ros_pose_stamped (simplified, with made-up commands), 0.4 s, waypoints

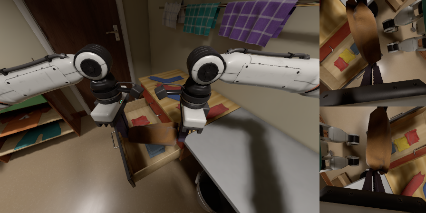R 367 -78 857, 0 4 -100, 100 -9 0, 5. L 384 127 856, 0 -4 -100, -100 9 0, 5. Base. Head 0 42. Camera 154 0 1197, 74 0 -67, 0 -100 0
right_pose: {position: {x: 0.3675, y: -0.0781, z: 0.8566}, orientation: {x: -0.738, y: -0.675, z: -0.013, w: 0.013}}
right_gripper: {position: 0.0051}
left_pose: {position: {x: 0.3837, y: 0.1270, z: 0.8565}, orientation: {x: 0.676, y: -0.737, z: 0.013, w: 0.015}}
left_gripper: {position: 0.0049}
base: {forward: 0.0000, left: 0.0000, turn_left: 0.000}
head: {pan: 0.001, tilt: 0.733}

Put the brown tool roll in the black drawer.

right_pose: {position: {x: 0.3674, y: -0.0781, z: 0.8571}, orientation: {x: -0.737, y: -0.675, z: -0.013, w: 0.013}}
right_gripper: {position: 0.0043}
left_pose: {position: {x: 0.3836, y: 0.1270, z: 0.8569}, orientation: {x: 0.676, y: -0.737, z: 0.013, w: 0.016}}
left_gripper: {position: 0.0000}
base: {forward: 0.0000, left: 0.0000, turn_left: 0.016}
head: {pan: 0.004, tilt: 0.734}
